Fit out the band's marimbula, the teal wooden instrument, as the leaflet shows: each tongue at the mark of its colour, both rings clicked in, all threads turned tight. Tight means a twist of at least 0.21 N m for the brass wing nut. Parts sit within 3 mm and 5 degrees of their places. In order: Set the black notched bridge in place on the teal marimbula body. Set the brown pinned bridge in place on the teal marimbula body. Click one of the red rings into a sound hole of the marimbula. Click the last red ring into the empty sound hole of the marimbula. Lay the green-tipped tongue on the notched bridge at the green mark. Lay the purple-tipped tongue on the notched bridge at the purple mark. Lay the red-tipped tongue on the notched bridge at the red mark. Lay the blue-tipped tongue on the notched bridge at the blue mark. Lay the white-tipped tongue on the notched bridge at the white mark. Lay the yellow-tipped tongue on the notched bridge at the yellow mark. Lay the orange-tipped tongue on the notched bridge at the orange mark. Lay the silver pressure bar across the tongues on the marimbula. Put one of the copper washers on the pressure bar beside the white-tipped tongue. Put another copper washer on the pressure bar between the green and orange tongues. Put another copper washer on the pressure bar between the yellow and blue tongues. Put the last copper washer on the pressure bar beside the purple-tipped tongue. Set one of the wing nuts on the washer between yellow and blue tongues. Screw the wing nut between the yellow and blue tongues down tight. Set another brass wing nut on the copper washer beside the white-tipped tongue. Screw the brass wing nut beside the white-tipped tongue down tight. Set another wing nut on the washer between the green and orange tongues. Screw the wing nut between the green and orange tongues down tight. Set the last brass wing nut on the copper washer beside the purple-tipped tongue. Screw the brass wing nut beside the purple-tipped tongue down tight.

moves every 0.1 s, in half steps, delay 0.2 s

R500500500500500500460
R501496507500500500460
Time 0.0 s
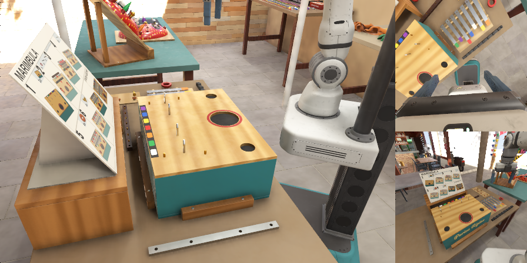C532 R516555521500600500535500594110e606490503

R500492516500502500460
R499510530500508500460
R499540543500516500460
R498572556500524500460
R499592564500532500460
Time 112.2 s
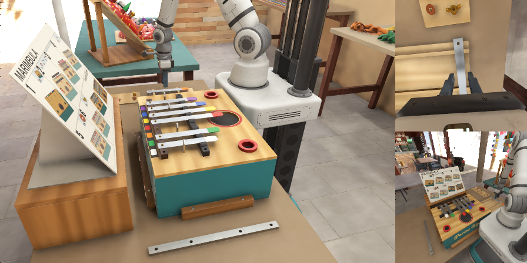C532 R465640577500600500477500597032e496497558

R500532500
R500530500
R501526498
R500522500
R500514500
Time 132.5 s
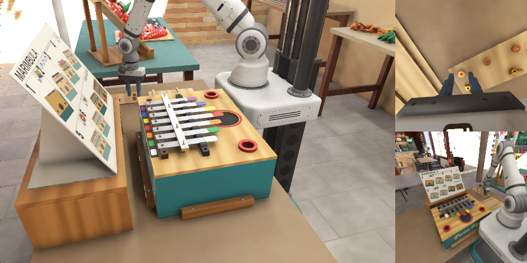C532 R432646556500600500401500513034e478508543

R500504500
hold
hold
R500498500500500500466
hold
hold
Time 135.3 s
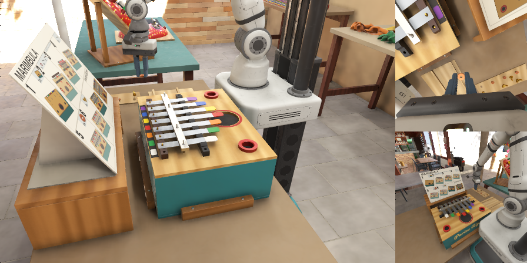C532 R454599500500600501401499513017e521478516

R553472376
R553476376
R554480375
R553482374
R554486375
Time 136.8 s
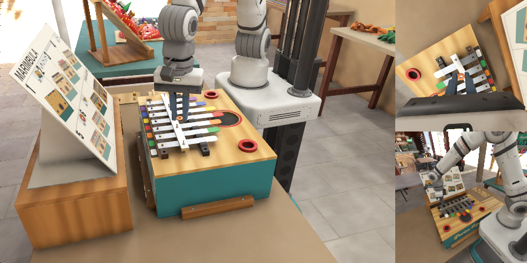C532 R491595410500600501401499513017e529487478

R503534490
hold
R500504500
hold
hold
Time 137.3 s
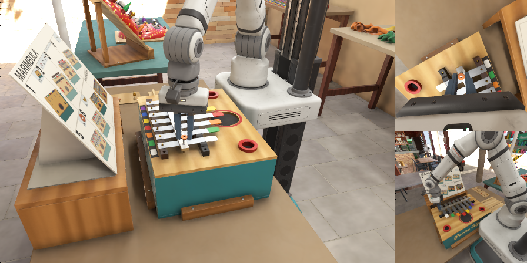C532 R493602407500600500401500513017e527490474

hold
R498504499
R498508499
R497510501
R499508502
R502508501
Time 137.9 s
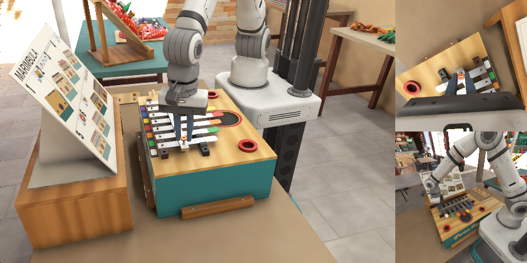C532 R492603406500600500401500513017e527490473

R500510500
R500512500
R500510500
R500510500
R500508500
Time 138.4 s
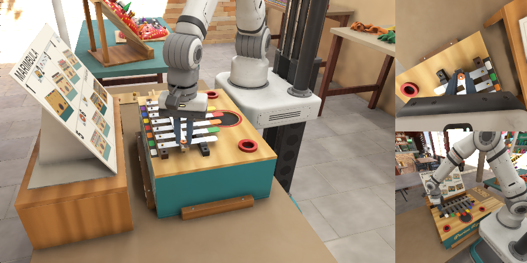C532 R492606407500600500401500513017e526491472

hold
hold
R500502500500500500511
hold
hold
hold
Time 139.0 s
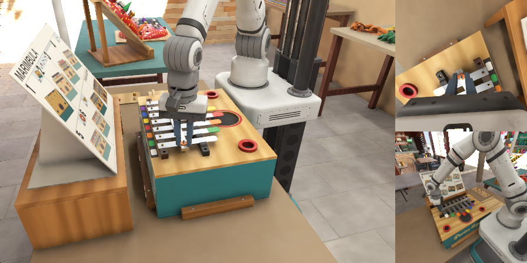C532 R492607406500600500401500513022e526492471

R499492502
R499476502
R495452509
R486434524
R471434552500502500500
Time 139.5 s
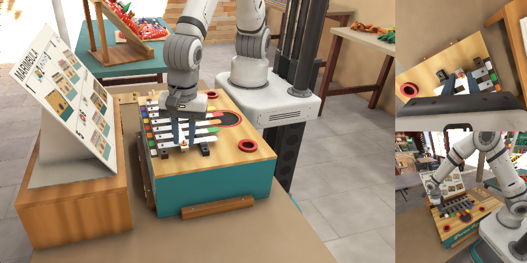C532 R492604407500600500401500513028e527490474

R450448584501504498500
R438468607501508498500
R433484616500510500500
R434494617502510501500
R433500619502508501500
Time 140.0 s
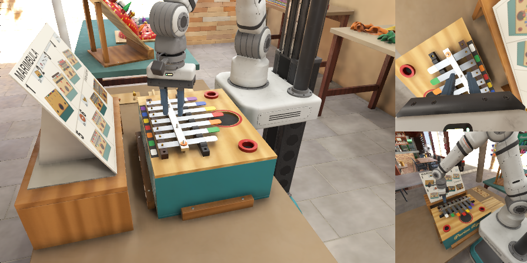C532 R482591426501600500401501517028e527482490

R433506619502508501500
R432510620502510501500
R432514618502510501500
R432518618502508501500
R432520618502508501500
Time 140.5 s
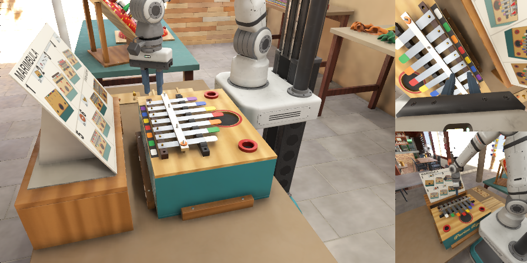C532 R466592456501600500403501525028e524479503

R433524619502510501500
R433526619502510501500
R433528616502510501500
R433532616502508501500
R433536616502508501500
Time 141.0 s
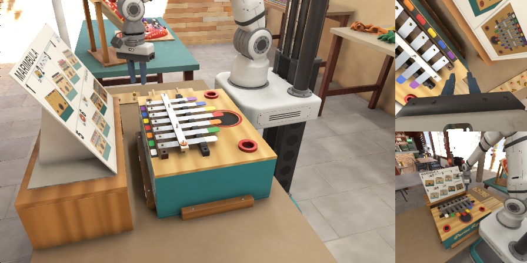C532 R450598486501600500405501533028e515480511

R433538616502510501500
R434540614501510503500
R436546613501510503500
R437552612502508501500
R437556609502508501500
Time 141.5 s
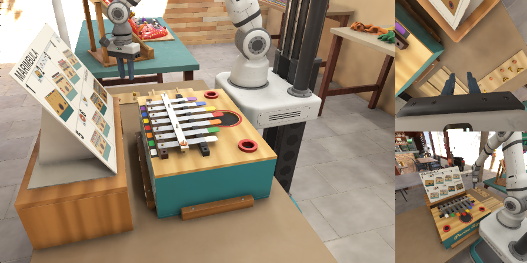C532 R434607515500600500408501540028e501487521

R438562607502510501500
R441570600502510501500
R449580591502508501500
R458582571502506501500
R470580550
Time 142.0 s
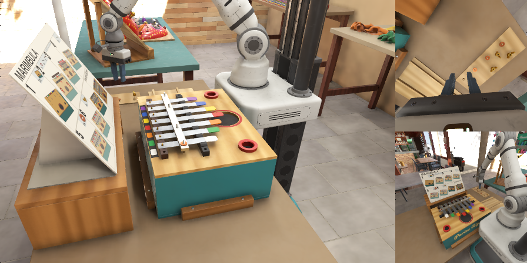C532 R420622542501600500412501547028e484501534

R482570529
R492556514
R497536505
R500516500499502502500
hold
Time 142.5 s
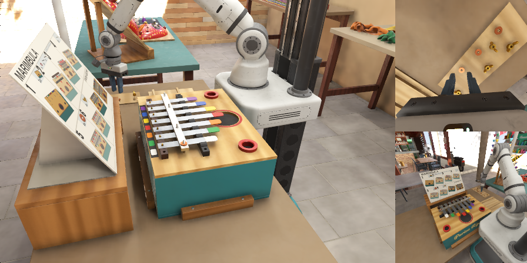C532 R415639552501600500413500549028e474512539

R502500501500500500500
R500500500
hold
R500504500
R502514501
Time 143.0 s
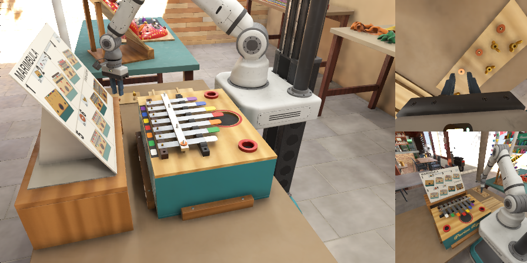C532 R414640552500600500413500550028e474512539

R500522500
R500526500
R500524500
R500522500
R500514500
